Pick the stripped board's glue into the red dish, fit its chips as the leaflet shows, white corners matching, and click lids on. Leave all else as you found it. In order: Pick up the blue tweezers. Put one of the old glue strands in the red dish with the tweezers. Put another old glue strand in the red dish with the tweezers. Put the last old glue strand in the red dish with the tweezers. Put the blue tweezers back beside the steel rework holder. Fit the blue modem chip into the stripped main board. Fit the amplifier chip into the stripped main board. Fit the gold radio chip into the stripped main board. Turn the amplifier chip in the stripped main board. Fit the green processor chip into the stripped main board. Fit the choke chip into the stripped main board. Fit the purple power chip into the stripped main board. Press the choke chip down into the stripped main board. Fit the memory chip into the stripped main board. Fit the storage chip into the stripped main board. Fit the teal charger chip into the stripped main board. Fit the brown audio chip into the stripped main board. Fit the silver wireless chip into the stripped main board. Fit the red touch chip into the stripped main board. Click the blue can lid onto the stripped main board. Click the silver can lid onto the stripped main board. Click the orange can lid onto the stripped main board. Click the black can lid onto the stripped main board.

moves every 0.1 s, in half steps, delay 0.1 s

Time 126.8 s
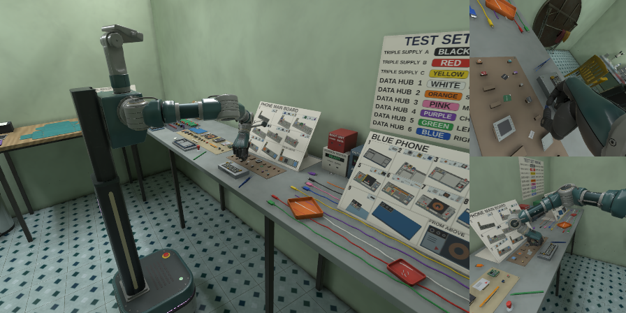C523 R504631546502600495455496411000t517535606i519556608m507543571r490540563l478540557e486554503

R476500496501566502500
R475500497501566502500
R475500497502566499500
R476498496502566499500
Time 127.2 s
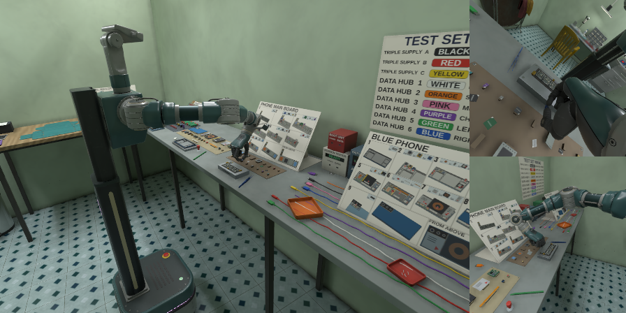C523 R500631546500600495420497440000t517535606i519556608m507543571r490540563l478540557e487557497

R475498494500566500500
R475498494501564502500
R476498496503564501500
R475498497502566499500
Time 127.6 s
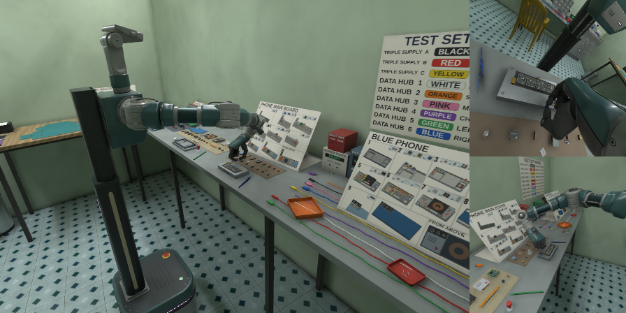C523 R495631545497600497402497482000t517535606i519556608m507543571r490540563l478540557e487558486

R474498495500566500500
R474498495501566502500
R475498494503566501500
R475500494502566499500
